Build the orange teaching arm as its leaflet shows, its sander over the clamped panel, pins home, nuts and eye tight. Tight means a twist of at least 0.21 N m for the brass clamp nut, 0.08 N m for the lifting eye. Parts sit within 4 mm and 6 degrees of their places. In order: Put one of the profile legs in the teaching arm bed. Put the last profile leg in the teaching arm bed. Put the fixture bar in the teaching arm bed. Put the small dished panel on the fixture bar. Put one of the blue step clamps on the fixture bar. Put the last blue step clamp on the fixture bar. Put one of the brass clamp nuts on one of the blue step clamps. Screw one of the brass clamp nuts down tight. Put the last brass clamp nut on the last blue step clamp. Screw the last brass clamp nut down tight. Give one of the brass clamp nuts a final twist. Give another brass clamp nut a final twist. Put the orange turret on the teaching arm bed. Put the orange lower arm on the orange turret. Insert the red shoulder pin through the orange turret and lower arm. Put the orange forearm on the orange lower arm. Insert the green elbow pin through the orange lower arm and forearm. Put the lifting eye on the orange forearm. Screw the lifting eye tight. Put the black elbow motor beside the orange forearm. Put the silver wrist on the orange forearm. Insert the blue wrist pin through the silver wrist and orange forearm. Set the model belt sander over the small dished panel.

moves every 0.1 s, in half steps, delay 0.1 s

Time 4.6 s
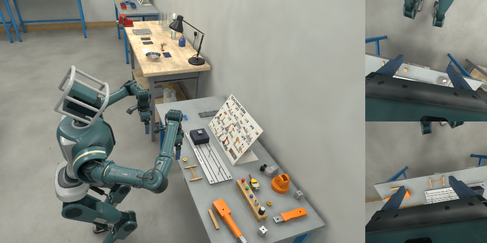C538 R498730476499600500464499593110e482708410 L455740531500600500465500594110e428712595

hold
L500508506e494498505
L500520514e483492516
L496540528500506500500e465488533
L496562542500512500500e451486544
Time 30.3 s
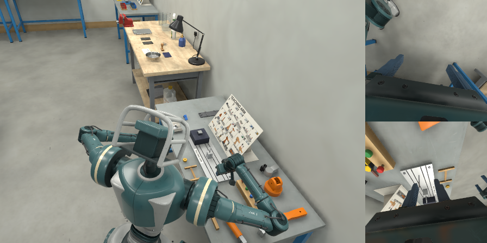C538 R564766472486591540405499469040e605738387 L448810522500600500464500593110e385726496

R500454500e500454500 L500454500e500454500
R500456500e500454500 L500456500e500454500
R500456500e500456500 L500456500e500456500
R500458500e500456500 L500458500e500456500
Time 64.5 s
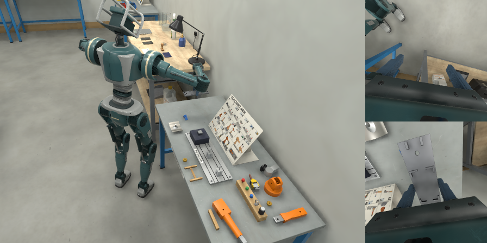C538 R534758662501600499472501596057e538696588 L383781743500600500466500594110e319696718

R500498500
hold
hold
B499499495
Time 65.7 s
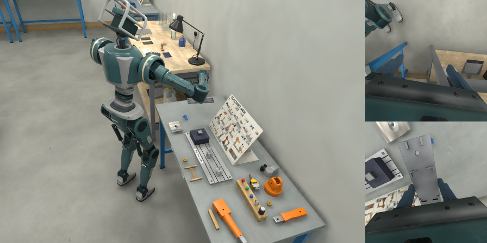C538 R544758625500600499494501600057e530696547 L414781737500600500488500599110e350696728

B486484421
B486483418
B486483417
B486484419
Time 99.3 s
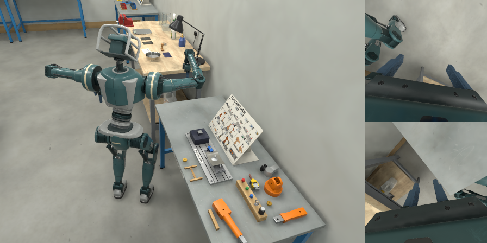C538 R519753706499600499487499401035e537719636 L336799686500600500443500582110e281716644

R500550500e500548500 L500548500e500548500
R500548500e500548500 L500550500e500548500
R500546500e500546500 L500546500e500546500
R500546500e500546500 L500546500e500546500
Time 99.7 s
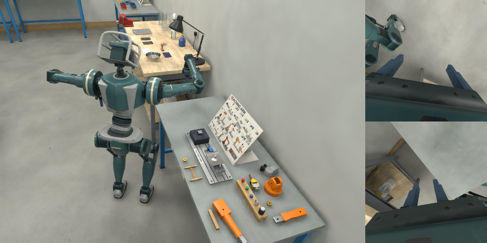C538 R519763706499600499487499401035e537729636 L336809686500600500443500582110e281726644

R500546500e500546500 L500546500e500546500
R500546500e500546500 L500546500e500546500
R500546500e500546500 L500546500e500546500
R500544500e500546500 L500544500e500546500
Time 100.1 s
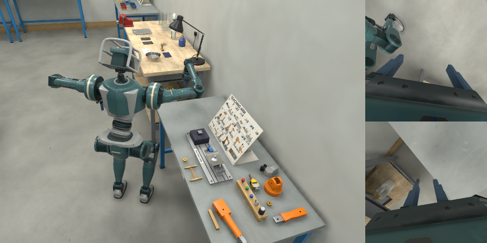C538 R519773706499600499487499401035e537739636 L336819686500600500443500582110e281736644

R500544500e500546500 L500544500e499546499
R500542500e500546500 L500542500e500546497
R500534500e499542501 L500534500e499542496
R500524500e499530501 L500526500e499532496
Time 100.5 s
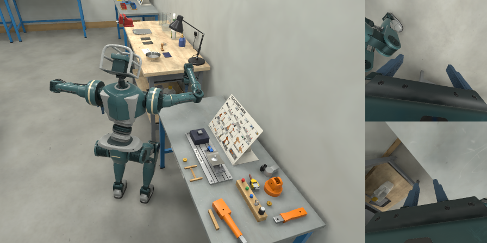C538 R519782706499600499487499401035e537749636 L336828686500600500443500582110e281746644

R500516500e500518500 L500516500e499518499
L500508500
hold
hold
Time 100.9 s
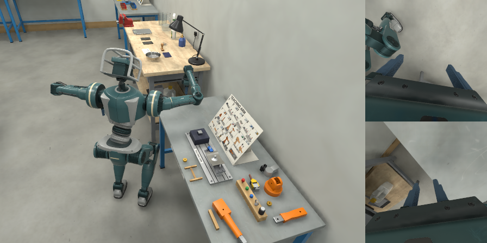C538 R519786706499600499487499401035e536753636 L336831686500600500443500582110e280750643

hold
R516504491499500499529
R535506478497502497500
R561508462493508493500
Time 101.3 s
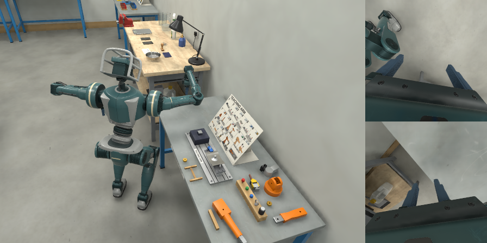C538 R522786704500600498487498401044e537753636 L336831686500600500443500582110e280750643

R582510450485514487500
R602512436478520480500e517482462
R612512430475526474500e515478464
R618510424475528468500e514482465
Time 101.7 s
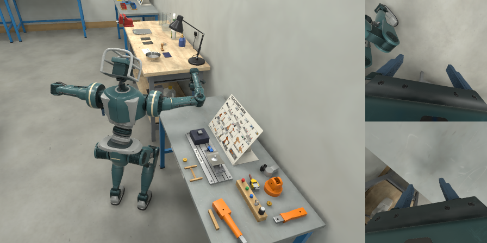C538 R540788693510599486475489404064e540751629 L336832686500600500443500582110e280750643

R620510426474528467500e509486472
R618512427476526465500e508488476
R617510426476526463500e506490480
R617510426477524461500
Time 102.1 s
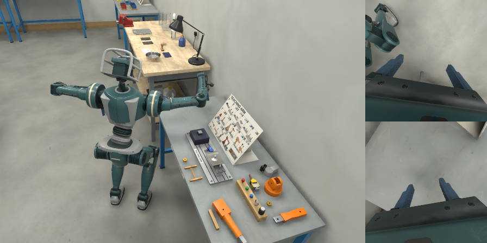C538 R564790678528590465453481414064e542748622 L336831686500600500443500582110e280751643

R618508427480522461500
R617508428481522460500
R618508427481522457500
R617508428481518457500
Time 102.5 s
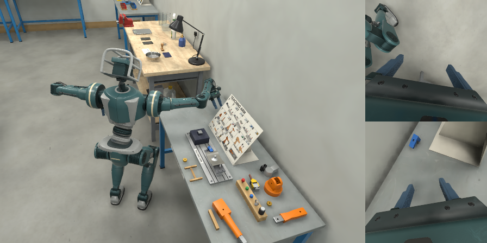C538 R592792660545570445432487428064e543749619 L336831686500600500443500582110e280751643

R612510430484516457500
R600512434487512463500
R585514442491508473500
R562516458495502486500
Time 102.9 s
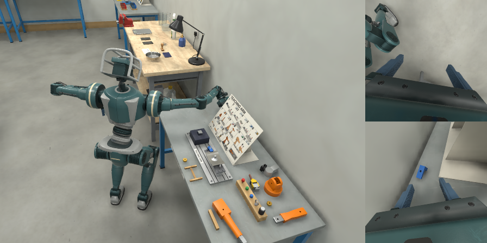C538 R611794647554553434424497435064e543751620 L336831686500600500443500582110e280751643

R536516474499500493500
R517510489
hold
hold
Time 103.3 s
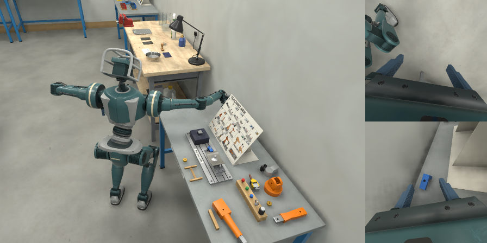C538 R618796642556549433423500436064e542753621 L336831686500600500443500582110e280751643

hold
R500500500
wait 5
R501502499
hold
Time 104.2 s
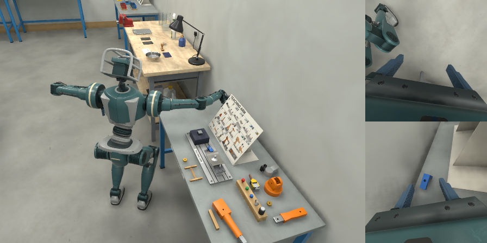C538 R618796642556549433423500436064e542753620 L336831686500600500443500582110e280751643

hold
hold
R507508490
R516516479
R524522470499502501500
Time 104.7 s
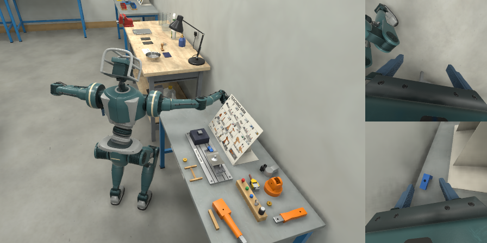C538 R619797642556550434424500436064e542753620 L336832686500600500443500582110e280751643

R526522470
R522518477
R515512483
R506506492
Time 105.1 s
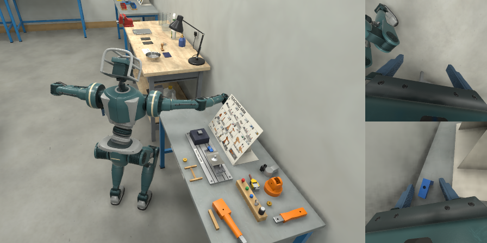C538 R624801636555549433423499436064e542755621 L336832686500600500443500583110e280751643

hold
hold
hold
R500502500500500500460
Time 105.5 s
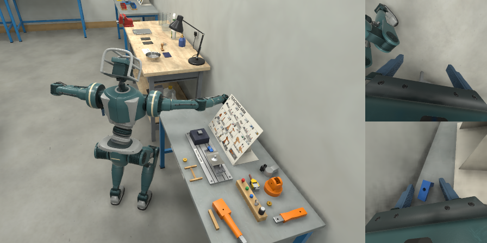C538 R624802635555549433423499436064e542756620 L336832686500600500443500582110e280751643

R500502500500500500460
R500502500501500501460
R501502501501500501460
R501502501500500500460
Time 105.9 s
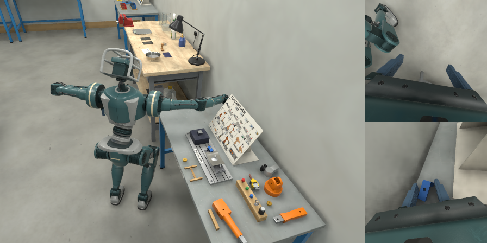C538 R624802634555550433423499436036e542756620 L336832686500600500443500582110e280751643

hold
hold
hold
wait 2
R494494508
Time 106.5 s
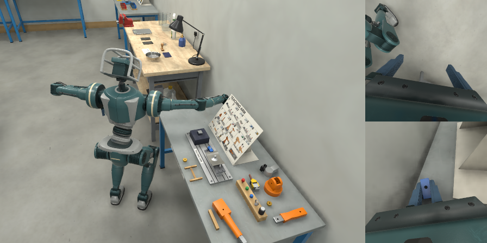C538 R624802635555550433423499436019e542756620 L336832686500600500443500582110e280751643

R484486521
R471472536503498503500e504482499
R458464548505496506500e504474493
R449460559515492516500
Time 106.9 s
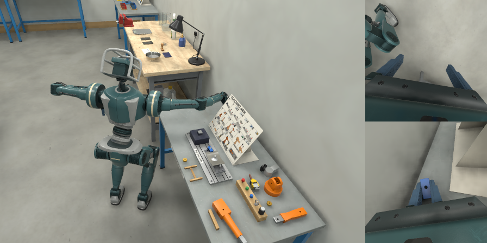C538 R620798640555551434424499435019e542754620 L336832686500600500443500582110e280751643

R443460568523484528500
R441458572530480535500
R440456573532478533500
R444458566529480531500
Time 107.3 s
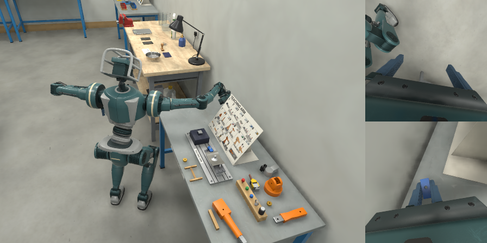C538 R608789654550572451432497427019e544748616 L336832686500600500443500582110e280751643

R452464557525482523500
R466474540517488515500
R478482526508494509500
R488492514
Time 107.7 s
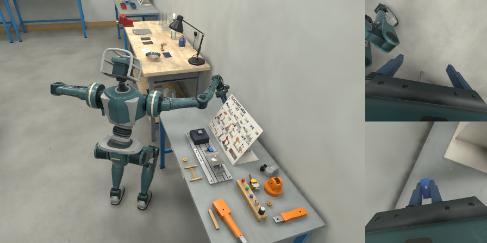C538 R599783665543585468441500419019e544745614 L336832686500600500443500582110e280751643

hold
R500500500
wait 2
R500496500 L500496500
R500488500e500484500 L500488500e500486500
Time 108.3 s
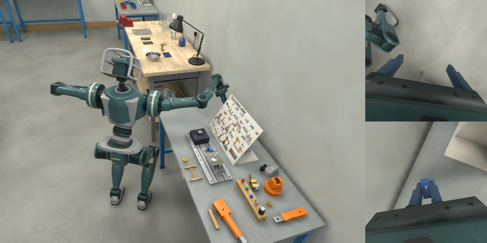C538 R598782666542585469441499419019e544745615 L336831686500600500443500582110e280751643

R500476500e500472500 L500478500e500474500
R500468500e500464500 L500468500e499466501
R500464500e500460500 L500462500e500460500
R500454500e500454500 L500452500e499454499
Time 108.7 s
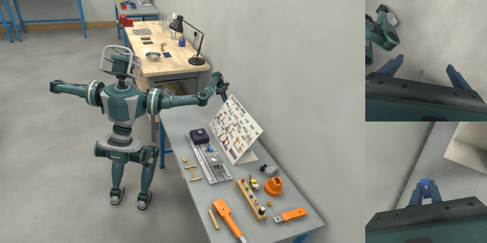C538 R598777666542585469441499419019e544740615 L336826686500600500443500583110e280746643

R500444500e500452503 L499446499e500452497
R500444500e500452503 L499446499e499452496
R500450500e499454501 L500450500e499454499
R500454500e500456500 L500454500e500456500
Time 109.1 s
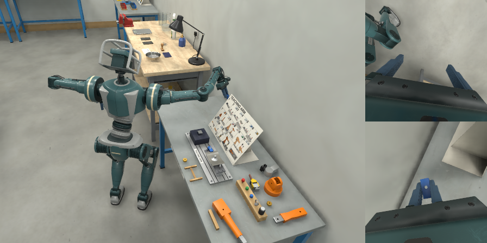C538 R598765666542585469441499419019e544731615 L336815686500600500443500582110e280736643

R500458500e500458500 L500460500e500458500
R500458500e500458500 L500458500e500458500
R500460500e500458500 L501460501e501458501
R500458500e500456500 L501458501e501456501
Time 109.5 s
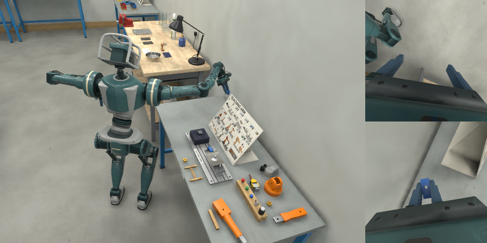C538 R598755666542585469441499419019e544719615 L336805686500600500443500582110e280725643

R500456500e500454500 L500456500e500454500
R500452500e500452500 L500452500e500452500
R500452500e500452500 L499452499e500452500
R500454500e500454500 L500454500e500454500
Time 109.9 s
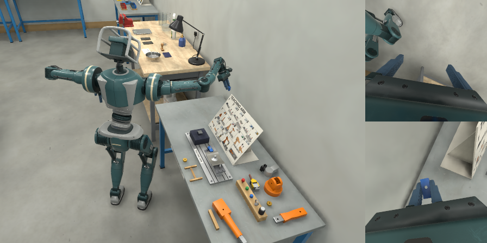C538 R598745666542585469441499419019e544709615 L336795686500600500443500582110e280715643

R500454500e500456500 L500454500e500454500
R500454500e500454500 L500454500e500454500
R500456500e500454500 L500456500e500454500
R500452500e500452500 L500454500e500454500
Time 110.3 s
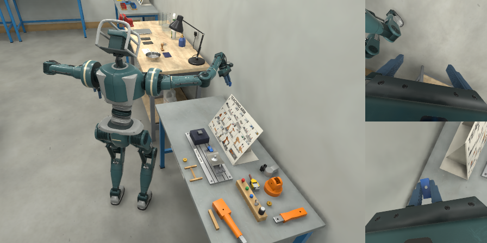C538 R598737666542585469441499419019e544702615 L336786686500600500443500582110e280708643

R500452500e500454500 L500454500e500454500
R500452500e500454500 L500452500e500452500
R500454500e500454500 L500454500e500452500
R500456500e500452500 L500454500e500454500
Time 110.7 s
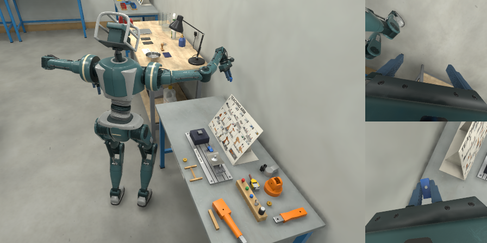C538 R598726666542585469441499419019e544690615 L336776686500600500443500582110e280696643

R500454500e500452500 L500454500e500454500
R500456500e500456500 L500458500e500456500
R500462500e500456500 L500464500e500456503
R500474500e500462497 L500472500e501462504
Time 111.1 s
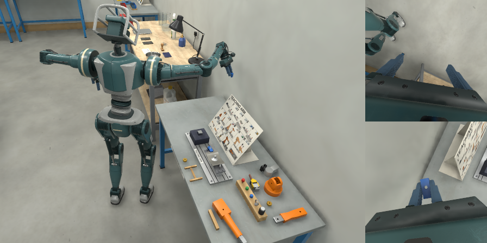C538 R598718666542585469441499419019e544683615 L336768686500600500443500582110e280689643

R500482500e501476499 L500482500e501478501
L500492500e499490501
hold
hold
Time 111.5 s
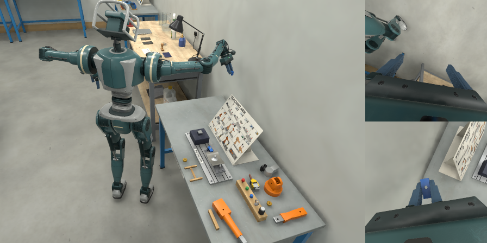C538 R598715666542585469441499419019e544677615 L336765686500600500443500582110e280683644

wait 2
L500498500 B496498498
B488494495
B478489491
B468484487
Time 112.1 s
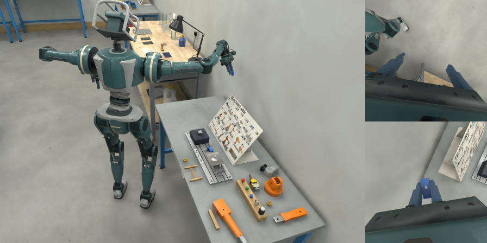C538 R599715663542585468441499419019e545677612 L337765685500600500444500583110e281683642

B459480484
B451476481
B445473478
B441472476
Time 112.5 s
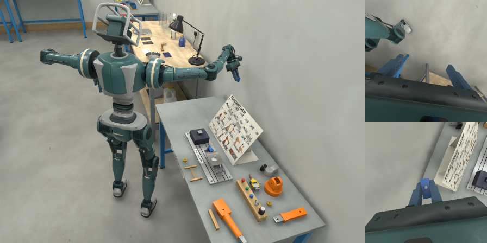C538 R607715637540585466437499422019e550677589 L346765671500600500448500585110e288683631

B438471475
B438470475
B439470476
B442472477
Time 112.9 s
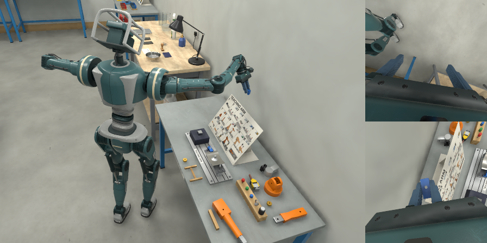C538 R617715595538585464432499427019e557677552 L359764648500600500454500589110e299683612

B445474478
B452477481
B459480484
B469485487
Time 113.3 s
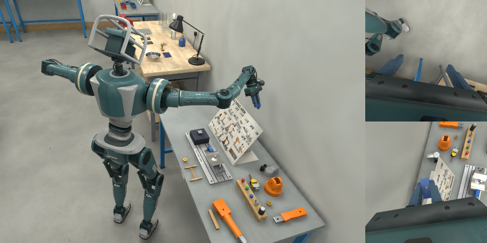C538 R623715554535585462427500432019e560677512 L370764624500600501460500592110e308683591

B478489491
B488494495
B496497498
B498496498
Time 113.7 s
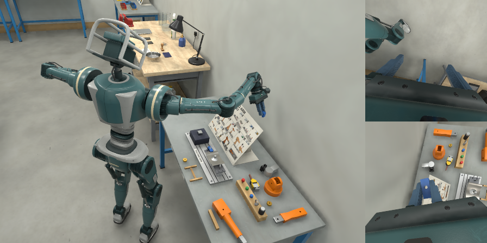C538 R625715540534585461425500433019e561677503 L373764616500600501462499593110e310683586

B495492496
B490487493
B486482491
B482477489
